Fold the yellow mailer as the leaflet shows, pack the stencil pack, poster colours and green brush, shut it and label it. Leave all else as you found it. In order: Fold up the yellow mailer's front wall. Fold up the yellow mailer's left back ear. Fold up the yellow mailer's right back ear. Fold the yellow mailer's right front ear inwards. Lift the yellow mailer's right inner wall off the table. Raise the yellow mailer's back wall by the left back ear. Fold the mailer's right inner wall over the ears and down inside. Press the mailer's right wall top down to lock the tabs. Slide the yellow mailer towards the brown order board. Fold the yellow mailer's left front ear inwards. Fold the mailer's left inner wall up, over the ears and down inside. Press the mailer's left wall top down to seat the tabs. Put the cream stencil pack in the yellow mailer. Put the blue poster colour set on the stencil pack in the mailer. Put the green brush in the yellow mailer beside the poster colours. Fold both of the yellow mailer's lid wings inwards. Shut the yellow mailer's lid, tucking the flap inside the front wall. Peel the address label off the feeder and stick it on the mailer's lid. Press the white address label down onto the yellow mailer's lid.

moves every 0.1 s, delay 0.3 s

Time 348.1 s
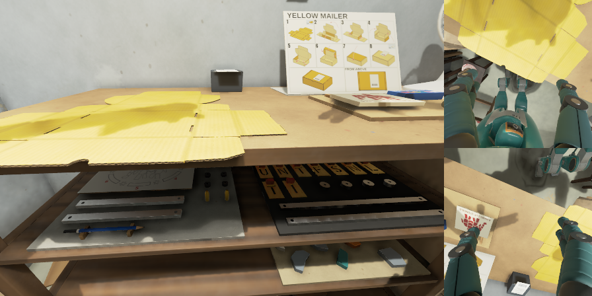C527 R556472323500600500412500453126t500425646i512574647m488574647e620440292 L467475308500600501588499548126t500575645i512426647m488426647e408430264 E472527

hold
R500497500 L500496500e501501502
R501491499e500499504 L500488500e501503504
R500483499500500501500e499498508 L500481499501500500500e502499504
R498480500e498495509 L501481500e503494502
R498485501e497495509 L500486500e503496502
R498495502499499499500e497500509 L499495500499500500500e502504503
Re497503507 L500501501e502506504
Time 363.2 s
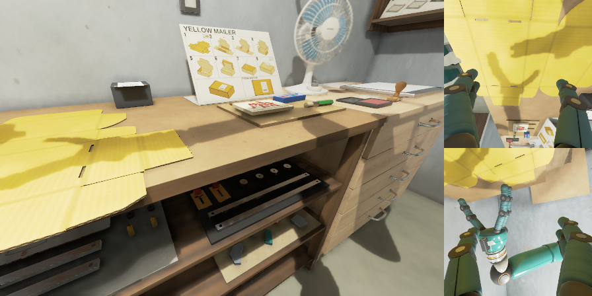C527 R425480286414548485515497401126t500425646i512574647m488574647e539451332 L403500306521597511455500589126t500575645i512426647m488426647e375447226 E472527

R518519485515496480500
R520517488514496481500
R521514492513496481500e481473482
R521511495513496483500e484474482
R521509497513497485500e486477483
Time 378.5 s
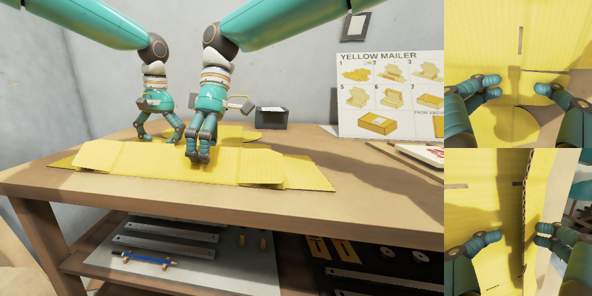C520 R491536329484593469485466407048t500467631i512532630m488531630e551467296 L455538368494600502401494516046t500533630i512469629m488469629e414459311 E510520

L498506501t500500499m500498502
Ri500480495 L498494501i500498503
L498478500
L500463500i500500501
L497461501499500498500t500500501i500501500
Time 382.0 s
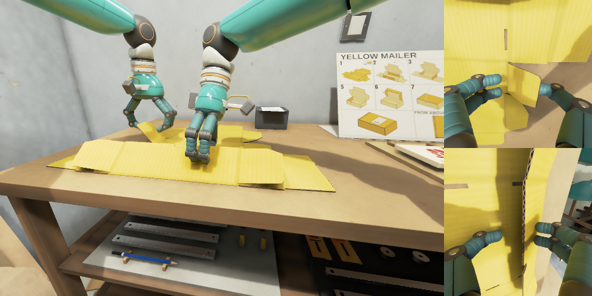C520 R491536329484593468485466407048t500467631i512532631m488531630e551467296 L451528369494600502401494516048t500533630i512468631m488469630e411454309 E510520

L479502505498500489500
L477519505497500485500e478512492
Ri500479494 L480530505497500485500
L489532504498500486500
L504522501498500491500
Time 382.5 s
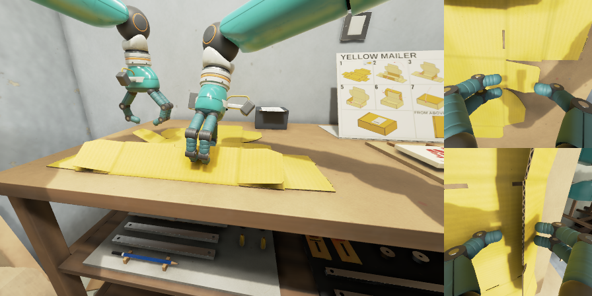C520 R491536329484593468485466407048t500467631i512532630m488531630e551467296 L445528369506600499401506516047t500533629i512468631m488469630e405456307 E510520

L519507499499500496500t500500501
Ri500479493 L528492498
L529482499500500499500
L530482501499500497500e512491505
L533486502499500493500e511496505
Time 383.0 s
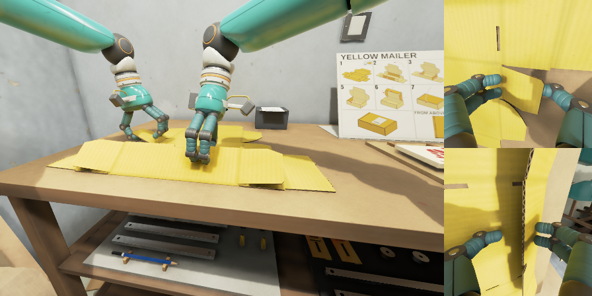C520 R491536329484593468485466407048t500467631i512532630m488531630e551467296 L450534369520598497403521516047t500533630i512468631m488469630e403461307 E510520

L535496502498500489500t500500499e509504504
Rt500502501 L534506502497500485500
L527515502497500484500t500499499
L519519501498500486500
L510514501499500492500t500499500
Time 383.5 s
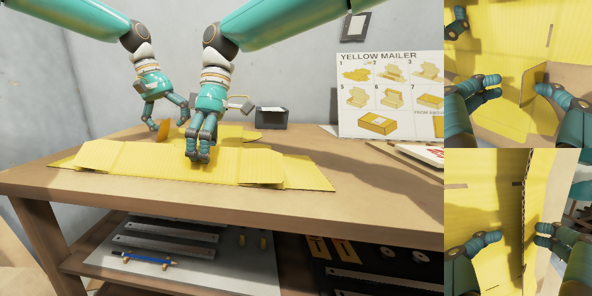C520 R491536329484593468485466407048t500467631i512532630m488531630e551467296 L468528369536593495408536515048t500534629i512468631m488469630e409462309 E510520

L502506502499500498500
L492497503501500508500
L481489504502500518500
L473493504504500524500
L472507502504500526500e510481502
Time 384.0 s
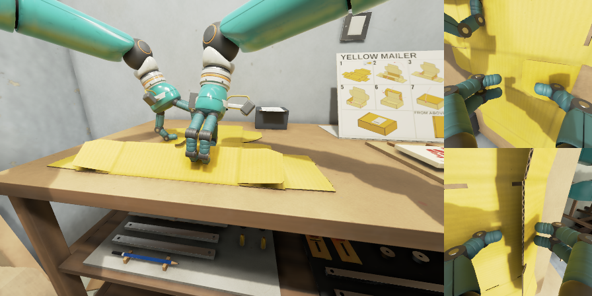C520 R491536329484593468485466407048t500467631i512532630m488531630e551467296 L472532369543590493411543515047t500532629i512468631m488469630e409466310 E510520

Ri500479494 L474516501504500525500
L478518501503500523500
L486520501502500515500
L494519502501500506500
L498514501
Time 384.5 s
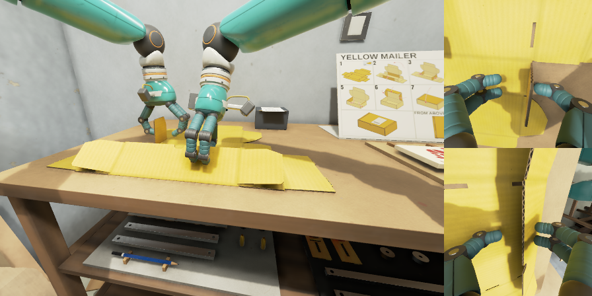C520 R491536329484593468485466407048t500467631i512532630m488531630e551467296 L457535369499600501401499516047t500533629i512468631m488469630e414458311 E510520

Rt500501500 Lm500499501
hold
Lm500498502
R501513501 Li500498503
R501499500t500502501e500496500 Li500497503m500498503
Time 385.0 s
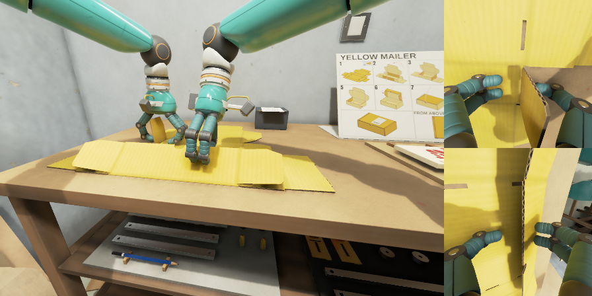C520 R491536329484593468485466407048t500467631i512532630m488531630e550467296 L456539369494600502401494516046t500533629i512470629m488469629e416459312 E510520

R502481500498500499500 Lm500497503
R507466505499507499500t500501499
R513462508499515498500t500499498i500495498 Li500496504m500496504
R522474515500525497500i500502500e524481499 Li500496504
R528490521500532496500i500513504e528486497 Lm500495503
R531500523500536496500i500516505e528490497 Li500495504m500495503
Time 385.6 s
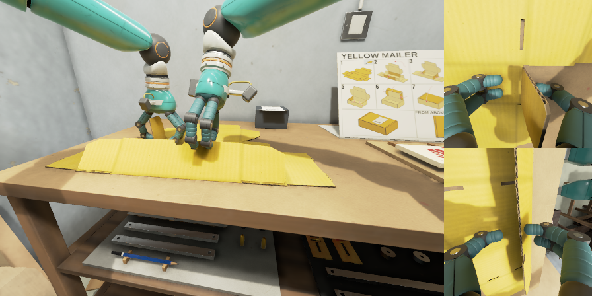C520 R493525329482593469477465409037t500469631i512514625m488531630e555459295 L456538369495600502401495516046t500533629i512470629m488470629e415459311 E510520

R531503524500537496500i500514504e525493497
R531506524500537495500e522495496 Lm500494503
R531511524500536495500e519498496 Li500494504m500494503
R531516524501536495500e516500497
R531521523501536495500e513501497
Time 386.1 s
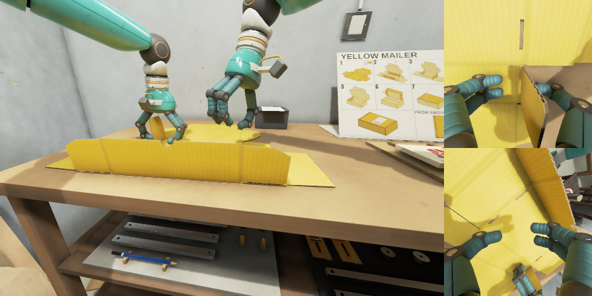C520 R508521341474595483425469441046t500467630i512529630m488531630e569453294 L456538369495600502401495516046t500533629i512469630m488470630e415459311 E510520

R529524522500535496500e509504498 Li500494504m500493503
R526526520500532496500e504507500
R516527514501521497500 Li500493504
R505524507501509499500
R500515502 Lm500493503
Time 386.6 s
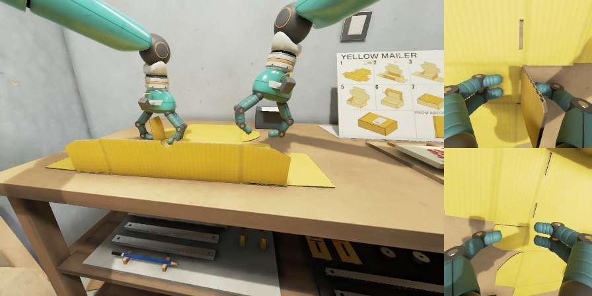C520 R525531353477597500403477502047t500467630i512531630m488531630e575455293 L456538369495600502401495516046t500533629i512469630m488469630e415459311 E510520

R499505501
R499504501500500500500 Li500493504m500493503
hold
hold
R495503505500498500500
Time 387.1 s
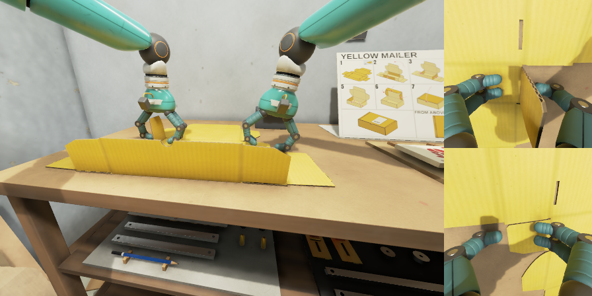C520 R528539356480598504403479516046t500468629i512531630m488531630e575458293 L456538369495600502401495516047t500533629i512469630m488469630e415459311 E510520

R491502510500496500500t500498502 Lm500492503
R489501509
R490501505500498501500
R493502502 Li500493504
Rt500502501
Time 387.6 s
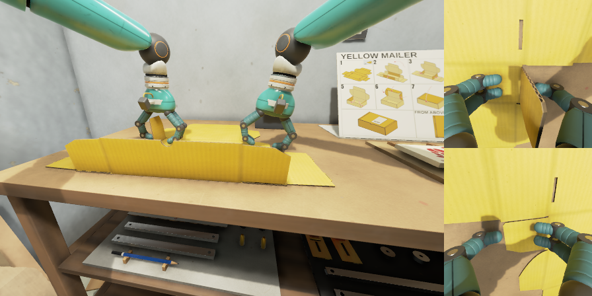C520 R526539359480598503403480514047t500467629i512531630m488531630e570460294 L456538369495600502401495516047t500533629i512468630m488469630e415459311 E510520

R496500501t500504501 Li500492504
R495497501
R494493501499499497500t500505500
R493489502499499493500t500507499
R491487502499499490500t500507498
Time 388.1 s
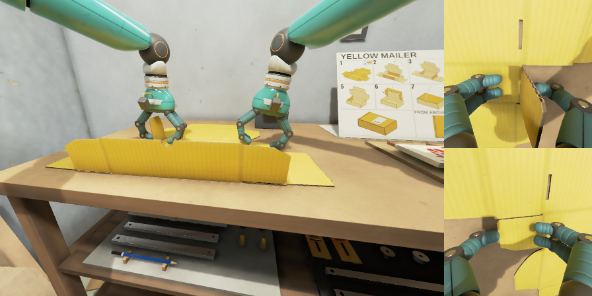C520 R525538359480598503403480513051t500463631i512531630m488531630e570460295 L455538369495600502401495516047t500533629i512468630m488468630e415459311 E510520

R488487502498499488500t500508497
R486487502498499488500t500509497
R484488502499499489500
R482490502499499491500t500510497
R482491502499499493500
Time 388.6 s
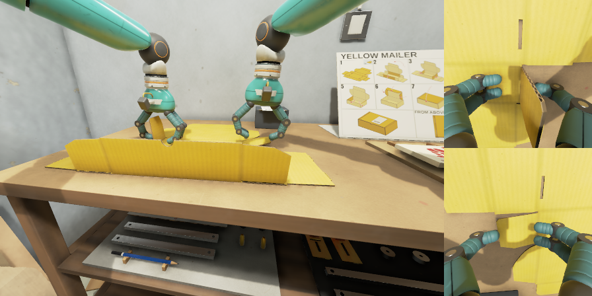C520 R523532360497600500401497514051t500463631i512531630m488531630e556457295 L455538369495600502401494516047t500533629i512468630m488468630e415459311 E510520

R492492501500499500500t500511497
R505494499500499507500t500510498e523484500
R517506497500499512500t500507499 Li500492504
R522518497501499515500t500500501
R519528498501499516500t500495501
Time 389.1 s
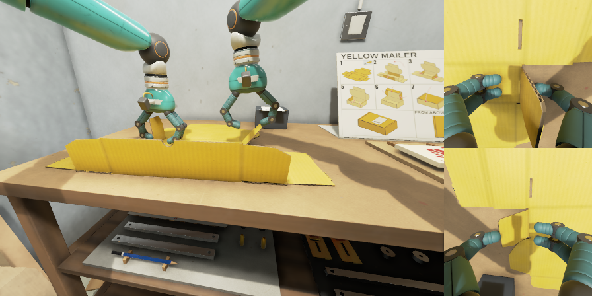C520 R519526360507600500401507514045t500470629i512531630m488531630e550455295 L456538369495600502401495516048t500533629i512468630m488468630e415459311 E510520

R511530500502500514500t500494501
R495521501501500509500
R481506503500500505500
R472491504t500499500e480497502
R472482505500500501500
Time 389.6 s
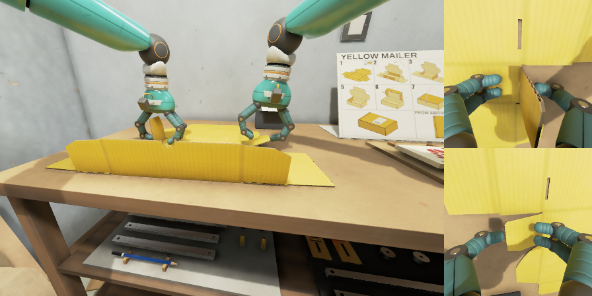C520 R527537359482598503402482513045t500469629i512531630m488531630e569460294 L455538369495600502401495516048t500532629i512468630m488468631e415459311 E510520

R470480505501500503500 Lm500494503
R467485505501500506500
R465495505501500511500
R466506504502500515500
R473514504502500516500
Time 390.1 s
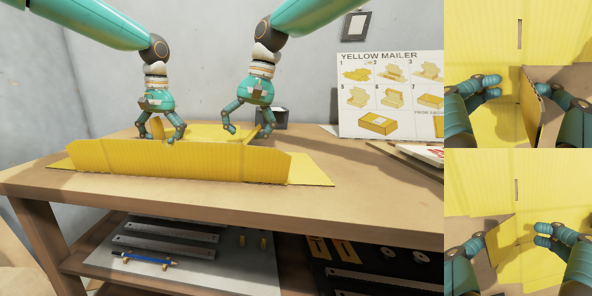C520 R511530361476597503404476513048t500467629i512531630m488531630e559459295 L455538369495600502401495516047t500532629i512468630m488468631e415459311 E510520

R482517503502500514500e505519501 L501507499
R491513502501500509500e503510501 L501492499
R498504501e502503501 L501472499i500493504m500495503
R504493500499499495500 L500456499i500501500m500501500
R509480499499500488500 L500452496i500506497m500505498e496473494
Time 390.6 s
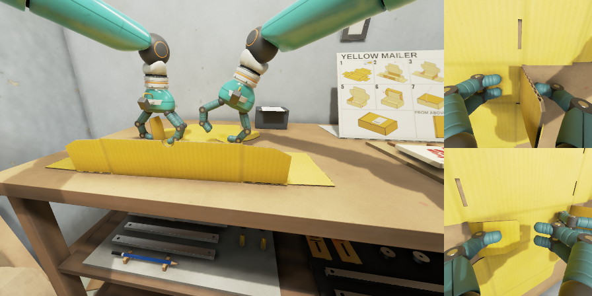C520 R497534363453588506413453512047t500467629i512531630m488531630e559467295 L455538369495600502401494516049t500532629i512466632m488466632e415458311 E510520

R511468496499500487500 L498463486m500505497
R511464493499500489500 L497478477i500504498
R509469493499500492500 L498492483t500501501i500502499
R506475495499500495500 L500498494
R504486497499500497500 Lt500500501
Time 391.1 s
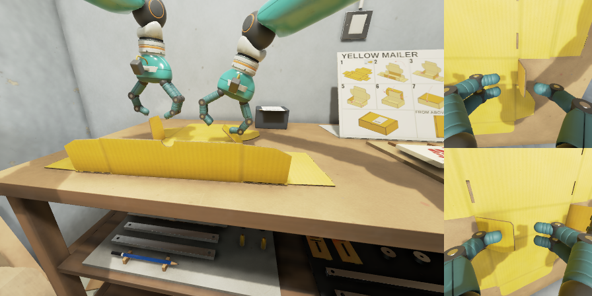C520 R500523361466594505407466512047t500467629i512531630m488531630e557456295 L455517364494600502401493516048t500532629i512467631m488467631e409446306 E510520

Lt500500499
Lt500500499
L500500500
hold
hold
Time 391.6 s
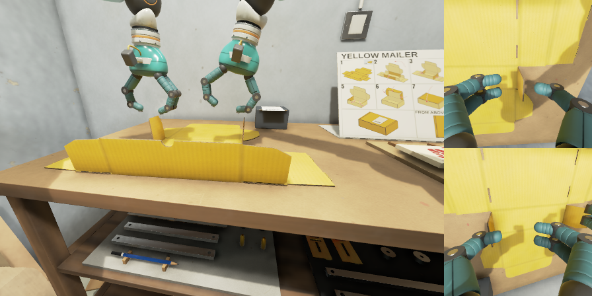C520 R503514359473596504405473512047t500467629i512531630m488531630e557451294 L455516361494600502401493516048t500533630i512468631m488468630e408446306 E510520

hold
R506495483500499500500e521484496 L506501486501514499500t500493500i500508500m500508500
R512491466500495500500e540472490 L512501472502527497500t500499501i500502500m500502500
R516492460502484500500e541478490 L515499465503532496500t500491498i500508498m500508498
R515498463504472499500e533490491 L515500464503534496500t500495500i500505500m500505500
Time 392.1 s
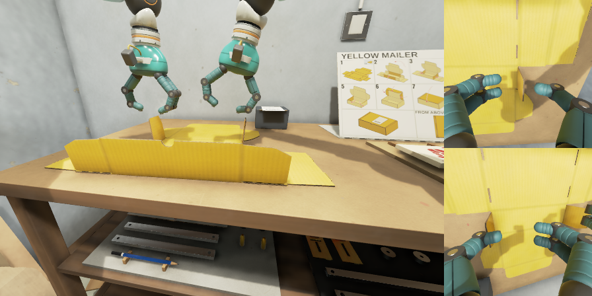C520 R503514356473596503404473511047t500467629i512531630m488531630e561448293 L456516359494600503403494524045t500532629i512469631m488469630e407445305 E510520

R513502469504466499500e527496492 L514501465502535496500i500505500
R512504472504465498500 L514501465502534495500t500498501i500504501m500504501
R511503474505465498500 L515500465503534495500
R511504473504465499500 L515501464502534496500t500498500e489500492
R511504474504465499500 L515500465502534496500t500494497i500506498m500506498e491499493
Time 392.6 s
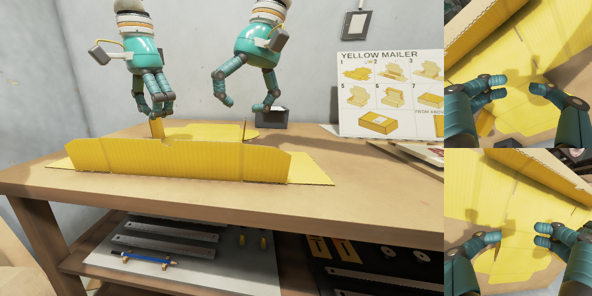C520 R511512338475597498411476462047t500467629i512531630m488531630e578441288 L464515340506599509437497577030t500525630i512477631m488477630e396444298 E510520

R511504474504465498500 L515501466502534495500t500499500i500500499m500501500e491499493
R510504474504466498500 L514506467502532495500i500499500m500499500
R510504475505467499500e513499494 L513512471502528496500
R510503477504470499500e511497494 L508519484501518498500
R508502481503474499500 L503524495
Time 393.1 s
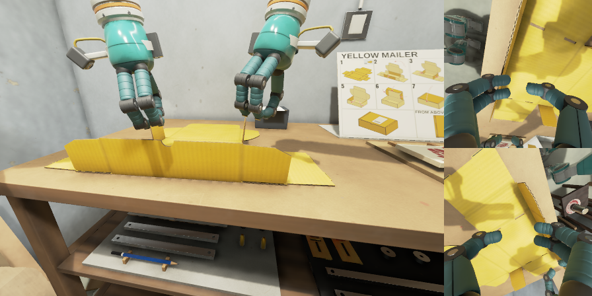C520 R517514323481598492453484413047t500467629i512531630m488531630e587443286 L472517321519598506496494600024t500522629i512480630m488481630e391444295 E510520

R505503489502485499500 L500525501500501500500
L500522502
L500514501
R499500500499500500500
hold
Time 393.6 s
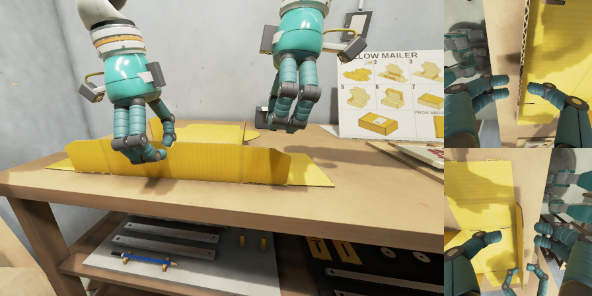C520 R521516315485599492488490401047t500467629i512531630m488531630e592443283 L475529317522598504512493599026t500523630i512479630m488479630e392450297 E510520

hold
R500501498 L500500501t500495500i500504500m500504500
R500503497 L500500502t500494500i500505500
R500504496 Li500505500m500504500
R500504496 Lt500497500i500505500m500504500
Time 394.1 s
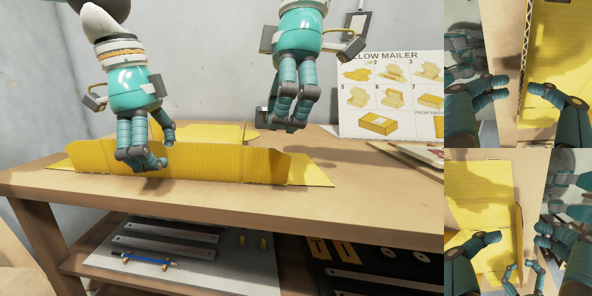C520 R520516314485598491488489401047t500467629i512531630m488531630e592443283 L475530317522598504512493599024t500522630i512480630m488480630e393451297 E510520

R500504496 Lt500498500i500505500m500504500
R500504497 Lt500497499i500505500m500504500
R500504496 Lt500497499i500505500m500504500
R500504496 Lt500496500i500505500m500504500
R500504496 Li500505500m500504500
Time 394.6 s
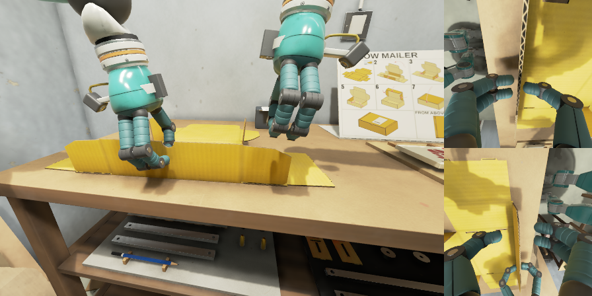C520 R520518312485598491488490401047t500467629i512531630m488531630e592444283 L475530317522598504512493599011t500515630i512488630m488486630e393451298 E510520

R500504496 Lt500496500i500505500m500505500
R500504496 Lt500496500i500504500m500505500
R499506496 Lt500498500i500499500m500505500
R498516496 Lt500497498i500503498m500502499
R498526497e496510505 Lt500490493i500510494m500507495
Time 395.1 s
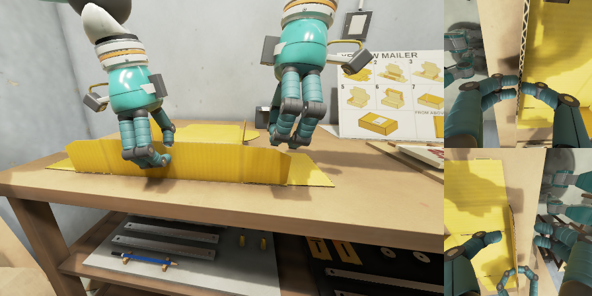C520 R520520310485598491488489401047t500467629i512531630m488531630e593444283 L475530317522598504512493599000t500511630i512494631m488492630e393451298 E510520

R499526506e494511506 L500503501t500484487i500516490m500512491
R500519517 L500504500t500483486i500516489m500513490
R501510526 Lt500482487i500517489m500514491
R501503531
R495500532
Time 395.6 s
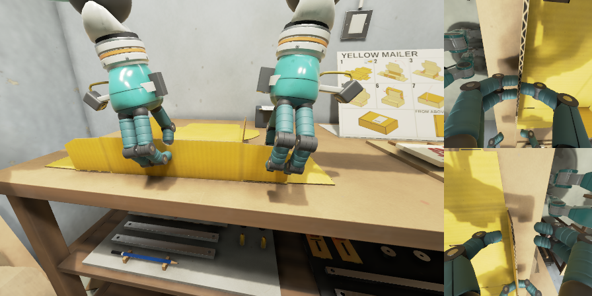C520 R520530313485598491488489401047t500467629i512531630m488531630e591449286 L475530318522598505512493599000t500509628i512494630m488494629e393451298 E510520

R487500529501500500500e477504510
R478500522m500499500
R470499514m500498500
R467500508
R463500505 L502503499499501499500
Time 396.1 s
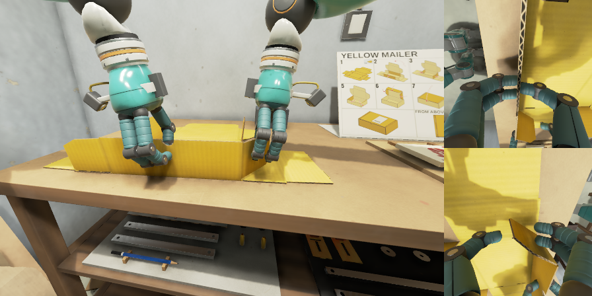C520 R515531328485598491488489401048t500467629i512531630m488533630e581453291 L475530318522598505512492599000t500509628i512494630m488494629e393451298 E510520

R465501502m500500501e468500506
R472500503
R484500502m500501501
hold
R499501499m500503500
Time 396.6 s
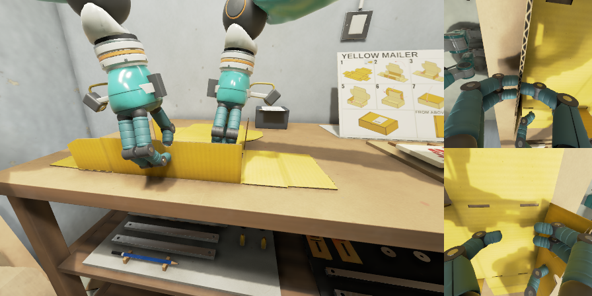C520 R498531331485598491488489401046t500467629i512531630m488530631e565456294 L474530317522597504513493599000t500509629i512494630m488493630e392451298 E510520

hold
R500498499m500504500
R500485499m500504501
R502470499500502500500m500505501
R511462498498509501500e515477494
R522463496496517503500m500500499e527478492
